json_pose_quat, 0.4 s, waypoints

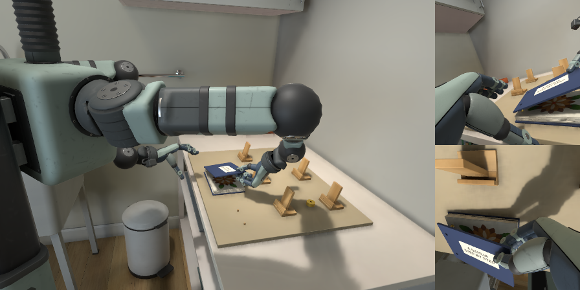R 433 -281 80, 6 98 -16, -8 -16 -98, 0, tips 13 33 104, 19 45 105, 5 45 105, -8 36 47. L 374 -125 86, 49 -57 -66, -83 -6 -55, 81, tips 13 10 103, 18 -89 104, 3 -90 105, -11 -90 102. Base. Camera -233 -599 472, 79 48 -38, 53 -85 4
{"right": {"position": [0.433, -0.281, 0.080], "rotation": [0.648, -0.760, 0.051, 0.003], "gripper": 0.000, "thumb": [0.013, 0.033, 0.104], "index": [0.019, 0.045, 0.105], "middle": [0.005, 0.045, 0.105], "ring": [-0.008, 0.036, 0.047]}, "left": {"position": [0.374, -0.125, 0.086], "rotation": [0.005, 0.602, -0.685, 0.409], "gripper": 0.081, "thumb": [0.013, 0.010, 0.103], "index": [0.018, -0.089, 0.104], "middle": [0.003, -0.090, 0.105], "ring": [-0.011, -0.090, 0.102]}, "base": [0.000, 0.000, 0.000]}

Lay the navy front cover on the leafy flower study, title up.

{"right": {"position": [0.433, -0.281, 0.076], "rotation": [0.663, -0.746, 0.062, -0.007], "thumb": [0.015, 0.047, 0.099], "index": [0.018, 0.039, 0.103], "middle": [0.004, 0.039, 0.102], "ring": [-0.008, 0.035, 0.047]}, "left": {"position": [0.374, -0.126, 0.086]}}
